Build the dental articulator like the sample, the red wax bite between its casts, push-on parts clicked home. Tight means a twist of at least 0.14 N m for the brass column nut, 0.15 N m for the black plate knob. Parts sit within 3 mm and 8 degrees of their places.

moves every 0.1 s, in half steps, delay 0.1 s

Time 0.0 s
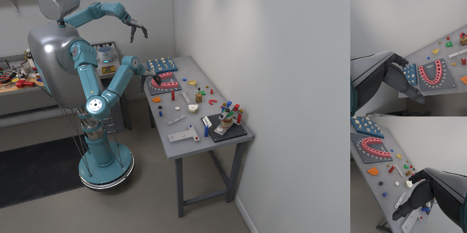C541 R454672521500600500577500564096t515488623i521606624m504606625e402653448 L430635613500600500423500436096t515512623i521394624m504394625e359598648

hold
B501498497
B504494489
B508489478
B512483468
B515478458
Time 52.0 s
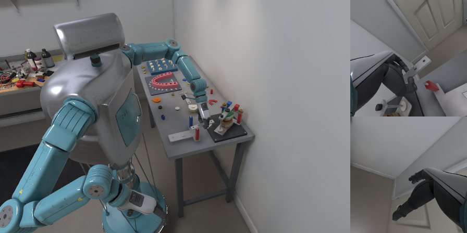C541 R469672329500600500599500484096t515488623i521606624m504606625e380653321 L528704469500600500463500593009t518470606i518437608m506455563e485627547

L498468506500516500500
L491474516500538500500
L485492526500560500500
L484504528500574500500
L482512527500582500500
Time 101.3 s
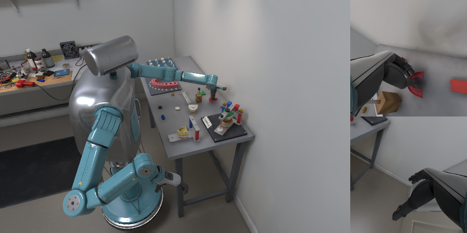C541 R485711376491600500599509506096t515488623i521606624m504606625e403689351 L555730572500600499485500401011t514468625i524442625m507442626e479676560

hold
hold
hold
L500478500500506500500
L500454500500516500500
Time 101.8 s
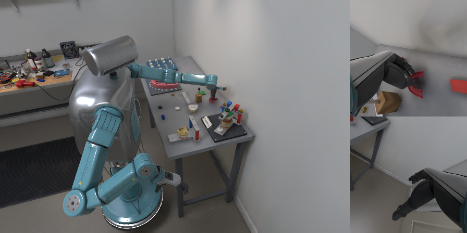C541 R485711376491600500599509506096t515488623i521606624m504606625e403689351 L555729571500600500483500401011t514468625i524442625m507442626e478678560

L500428500500538500500
L498414495500562500500
L487414484500576500500
L477426471500580500500t501493498
L470444457499582502500t501492498
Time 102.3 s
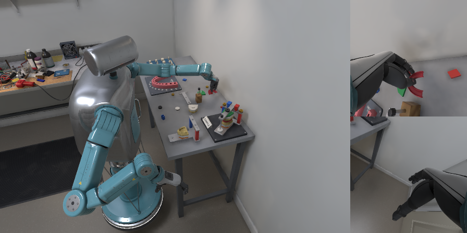C541 R485711376491600500599509506096t515488623i521606624m504606625e403689351 L553708568501600500434501425011t514468625i524442625m507442626e469674577

L465460448499582502500i499503499e455484555
L462474445499582502500
L462484445499582502500
L462492445497582501500
L464496446497582501500
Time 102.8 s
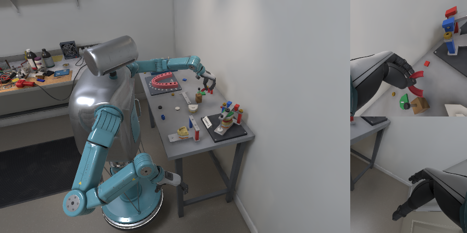C541 R485711376491600500599509506096t515488623i521606624m504606625e403689351 L543701554500600501401500490010t515467625i524442625m507442626e458671588

L463500448497582501500
L465502448499584502500
L467502449499584502500
L469500450497582503500
L469500450497582503500
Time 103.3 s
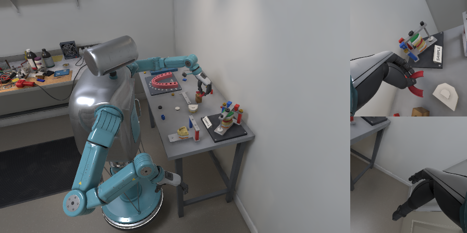C541 R485711376491600500599509506096t515488623i521606624m504606625e403689351 L534701541500600501421499561010t515467625i524442625m507442626e456671590

L468500452499582502500
L468500452499582502500
L468502452499582502500
L468502452499582502500
L468500452500582500500
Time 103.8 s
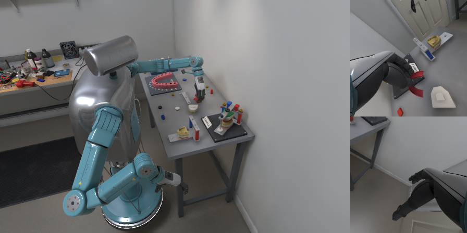C541 R485711376491600500599509506096t515488623i521606624m504606625e403688351 L525701528499600501484499599010t515467625i524442625m507442626e465672582

L466500451500582500500
L466500451499582502500
L466500451499582502500e547490446
L466500451499582502500e546478448
L465500448500582500500e544462451
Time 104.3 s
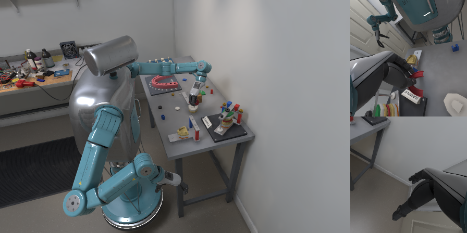C541 R485711376491600500599509506096t515488623i521606624m504606625e403689351 L516701515499600501556500583010t515467625i524442625m507442626e477670569

L465500448500582500500e542448452
L464500446499582502500e541438448
L462500445499582502500e537438444
L461500442499580502500e534440434
L459502442499580502500e529438425
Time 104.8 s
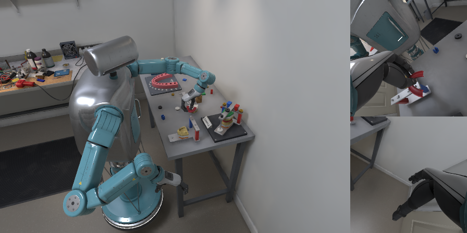C541 R485711376491600500599509506096t515488623i521606624m504606625e403689351 L507701500499600501598501522010t515467625i524442625m507442626e487655554

L457512438499582502500e524448417
L457524438497582501500e518464412
L462546445497578501500e512488416
L470562457500572500500e504512424
R500500500 L481564473500556500500m499505498e500526448
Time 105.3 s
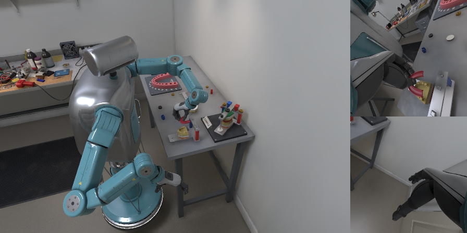C541 R485711376491600500599509506096t515488623i521606624m504606625e403689351 L496710486499600502588502452010t515467625i524442625m507442626e491649532

L492550488497538501500e499524467
L497530497499520502500
hold
hold
hold
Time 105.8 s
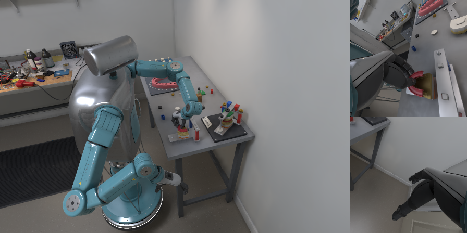C541 R485711376491600500599509506096t515488623i521606624m504606625e403688351 L495717484498600502577502437010t515467625i524441625m506443626e491652528

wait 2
L501504503499502497500
L501506503497506497500
L501510503
L500512500
L500514500
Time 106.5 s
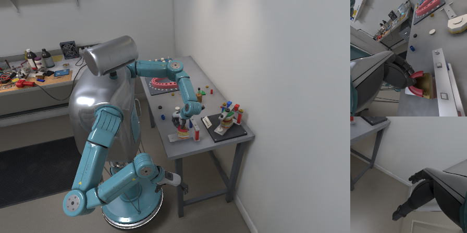C541 R485711376491600500599509506096t515488623i521606624m504606625e403689351 L496719485500600500576500435010t515467625i524441625m506443626e491653529

L500514500
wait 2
L500502500t500494499i500502500m500503499
Lt500498500i500501500m500501500
L500500500t500501500i500499500m500499500
Lt500501500m500499500
Lt500502500i500498500m500498500
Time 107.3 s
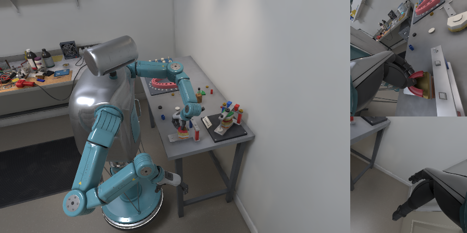C541 R485711376491600500599509506096t515488623i521606624m504606625e403689351 L496720484500600500576500435013t515469625i524440625m506442626e491653528

Lt500502500i500497500m500497500
L500496500t500505500i500494500m500493500
L500490500t500503500m500493500
L500486500t500502499
L500484500
Lt500500499
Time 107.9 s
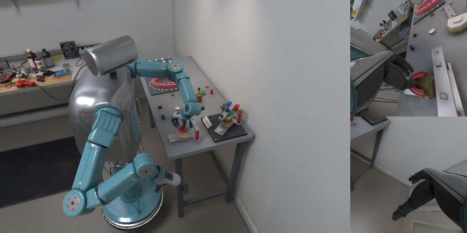C541 R485711376491600500599509506096t515488623i521606624m504606625e403689351 L495718485500600500576500435024t515473625i524434625m506434626e491652529

L500496500
hold
hold
L501480503500484500500t500506500i500494500m500494499
L505460509500468500500t500511500i500488500m500489499
L510448524500446500500t500516500i500484500m500484500e500472552
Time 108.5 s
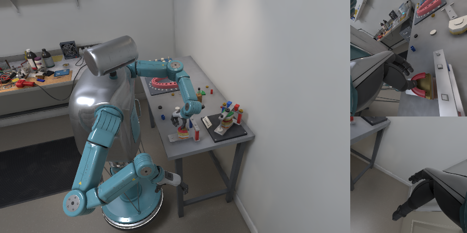C541 R485711376491600500599509506096t515488623i521606624m504606625e403689351 L496714485500600500581500441030t515476624i524431625m506431625e491650531

L514446539500430500500t500518500i500482500m500483500e497470575
L520456552500420500500t500517500i500484500m500484500e490480591
L523472558500416500500i500489500e480490598
L523484559500416500500e473494599
L522490557500416500500e469498595
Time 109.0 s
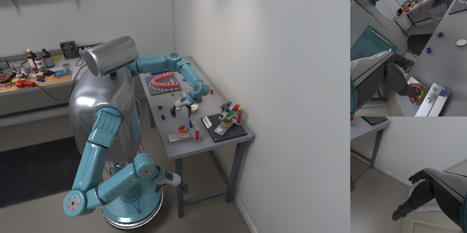C541 R485710376491600500599509506096t515488623i521606624m504606625e403689351 L500704497500600500600500504076t515499624i524408626m506408625e488646554

L521496554500414500500e460500594
L521498552500414500500e453498591
L520500552499416502500e449498585
L520500552500416500500e444498581
L520500552500414500500e437496578
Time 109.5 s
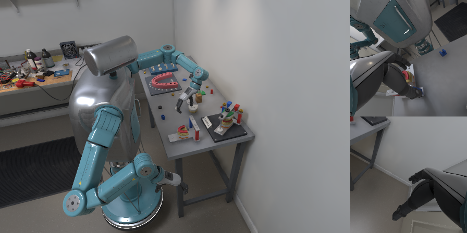C541 R485711376491600500599509506096t515488623i521606624m504606625e403689351 L506703511500600500568500574078t515500624i524407626m506407625e475645578

L520500552500414500500e433496572
L520500550500416500500e435494562
L520500550500416500500e433492556
L520500552500416500500e431492551
L519502553500414500500e435490542
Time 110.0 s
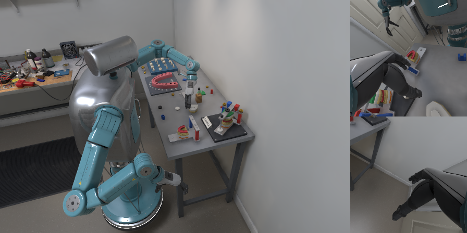C541 R485711376491600500599509506096t515488623i521606624m504606625e403689351 L511703524500600500496500600078t515500624i524407626m506407625e457643594

L521506554500414500500e443490532
L521512552500414500500
L522524551500414500500
L519538547500416500500
L513554540500418500500
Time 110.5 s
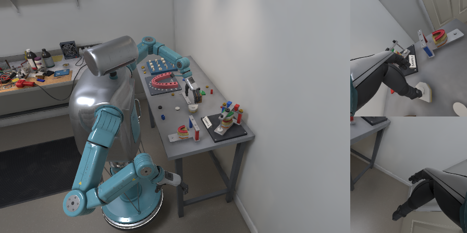C541 R485711376491600500599509506096t515488623i521606624m504606625e403689351 L516707538499600500426499568078t515500624i524407626m506407625e445643600

L511564531500422500500
L508562516501436498500
L506550507501456498500
L501528503501476498500
L501510503
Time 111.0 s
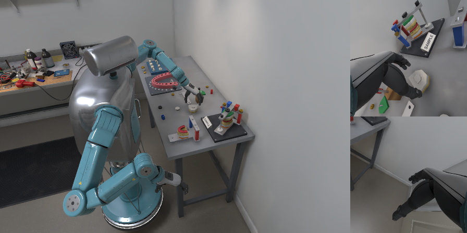C541 R485711376491600500599509506096t515488623i521606624m504606625e403689351 L518721544500600500402500519078t515500624i524407626m506407625e447649599

hold
hold
L501520498t501496500i500502500m500503500
L502536496500502500500t501493500i500504500m500505500
L502540496i500504500m500505500e514510493
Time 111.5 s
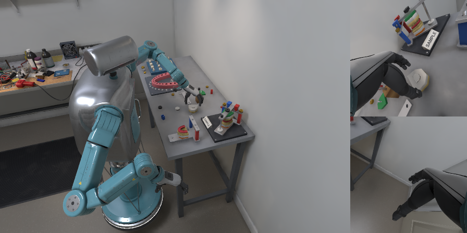C541 R485711376491600500599509506096t515488623i521606624m504606625e403689351 L519724544500600500402500517075t515498624i524408626m506409625e449650599

L500532500t500494500i500504500m500505500
L500518500t500494500i500504500m500505500
Li500505500m500505500
Lt500499500i500505500m500505500
Li500505500m501500500
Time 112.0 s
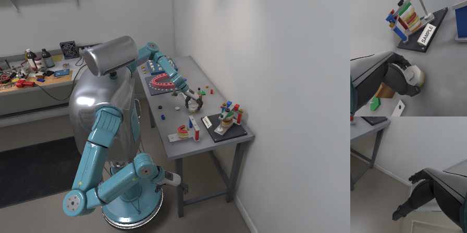C541 R485711376491600500599509506096t515488623i521606624m504606625e403689351 L519730544500600500402500518060t515490624i524415626m506416625e450652598

Li500505500
Lt500498500i499500500m500501500
L500496500t500491500i499502500m500504500
L500478500500502500500t501483499i499506500m500508499
L500452500500508500500t501480498i500509499m500509498
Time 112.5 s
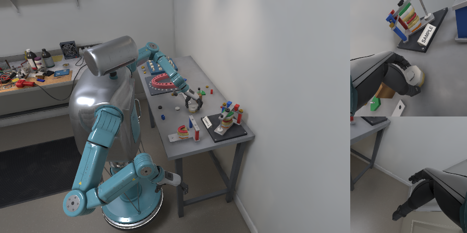C541 R485711376491600500599509506096t515488623i521606624m504606625e403689351 L519729544500600500402500518058t515490624i523417626m506417625e450651598

L500418496500518500500
L497396488500530500500t501481498i499511499m499511498
L487396458500544500500i499510499
L478412428499552502500e511458494
L470440401499558502500e537464479
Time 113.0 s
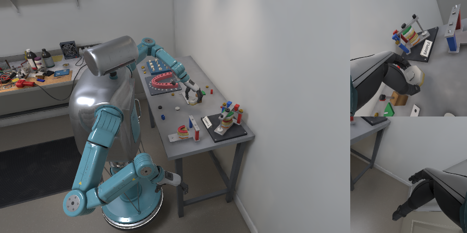C541 R485711376491600500599509506096t515488623i521606624m504606625e403689351 L517707538500600500410500543056t515489624i524418625m506418625e447641600

L467466387500562500500e555476467
L464486379500564500500e568484457
L462496378500562500500e574486449
L462500378499560502500e578492437
L464504379499558502500e576494432
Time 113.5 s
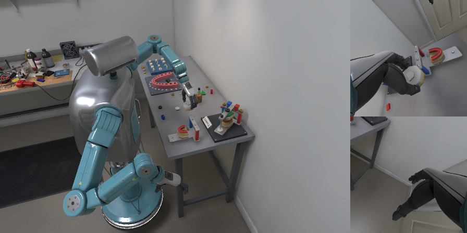C541 R485711376491600500599509506096t515488623i521606624m504606625e403689351 L508700507500600501447499585056t515489624i524418625m506418625e464636588

L466518386497550501500e573504424
L468534400498542499500
L480546435500528500500
L492544468500518500500
L498528490
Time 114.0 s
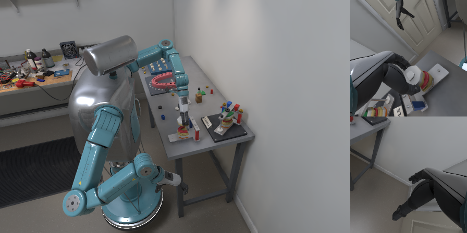C541 R485711376491600500599509506096t515488623i521606624m504606625e403688351 L501708483499600501482499598056t516489624i524418625m506418625e479641572

L499510497498502499500
hold
L499500502
hold
L501502498501502503500t500480497m500509498
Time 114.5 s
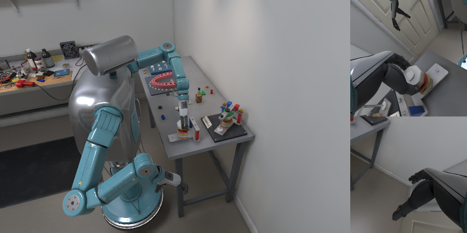C541 R485711376491600500599509506096t515488623i521606624m504606625e403688351 L501710482500600500484500599056t516489624i524418625m506418625e479642572

L502504496503502503500
L500508496
L500510500
L500512500
L500510500
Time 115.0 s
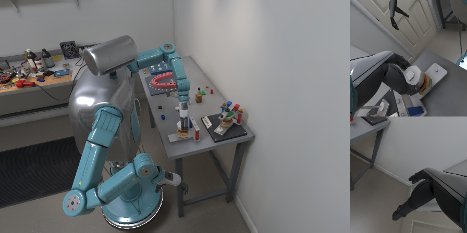C541 R485711376491600500599509506096t515488623i521606624m504606625e403688351 L501712482498600502485498599056t515489624i524418625m506418625e480643571

L500508500
hold
hold
L499504502
L499500502
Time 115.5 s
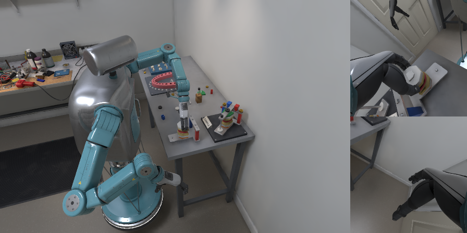C541 R485711376491600500599509506096t515488623i521606624m504606625e403688351 L501713482498600501485499599056t515489624i524419625m506418625e480643571

L500500504501498503500
L500500506501496503500
L499500502501496503500
L497498497
L498500495
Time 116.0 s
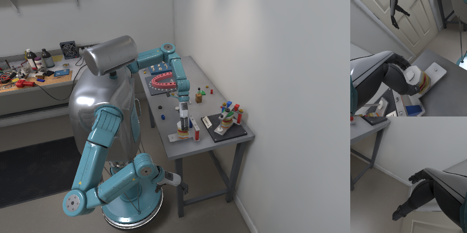C541 R485711376491600500599509506096t515488623i521606624m504606625e403688351 L500713482497600502483497598056t514489624i524418625m506418625e480643571

L502500494
hold
L504498500
L505498504
L502498505
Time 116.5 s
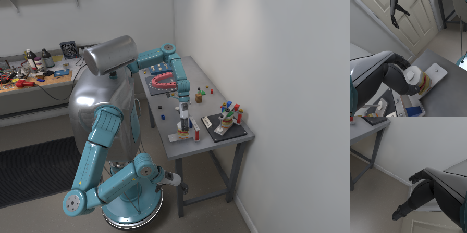C541 R485711376491600500599509506096t515488623i521606624m504606625e403688351 L501713482497600502483497599056t514489624i524418625m506418625e480643570

L498500506
L496500505t502480498m500509499
L497500501
L499500497
L500504496
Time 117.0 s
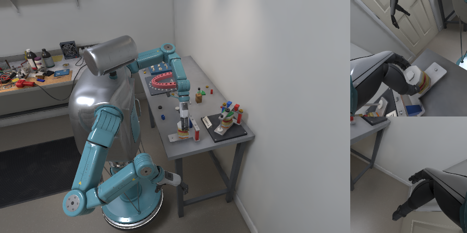C541 R485711376491600500599509506096t515488623i521606624m504606625e403688351 L501713482497600502483497599056t515489624i524418625m507417625e480643571

L499506497
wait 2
L500502500t501490499i500505500m500505499
L500500500t501500500i500501500m500501500
Lt500501500i500499500m500499500
Lt500501500i500498500m500498500
Lt500501500i500497500m500497500
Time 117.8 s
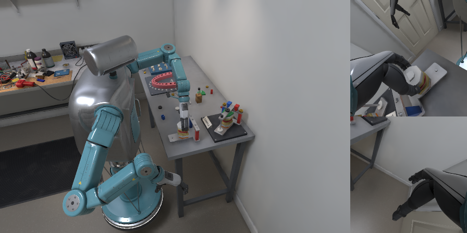C541 R485711376491600500599509506096t515488623i521606624m504606625e403688351 L501713482497600502483497598060t515492624i524417625m507417625e480644571

Lt500502500i500497500m500497500
L500494500t500508500i500492500m500492500
L500488500t500507500
L500472500t500504500e499480502
L501458507500496500500e492470508
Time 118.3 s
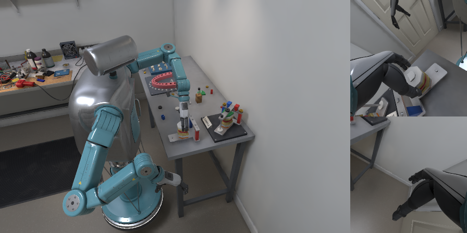C541 R485711376491600500599509506096t515488623i521606624m504606625e403689351 L500710482497600502483497599075t515498624i524408625m507408625e480642571

L512452538500480500500e473464532
L523458570501462498500e454468557
L531478597501446498500
L538492611503436499500
L537498618503428499500
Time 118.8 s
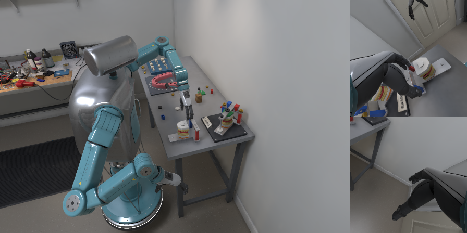C541 R485711376491600500599509506096t515488623i521606624m504606625e403689351 L507702501497600502448497585075t515498624i524408625m507408625e467636585

L535500617503422499500
L535502612503418499500
L536502606503418497500e454506533
L535500604503418497500e464506524
L534500601501416498500e477502512
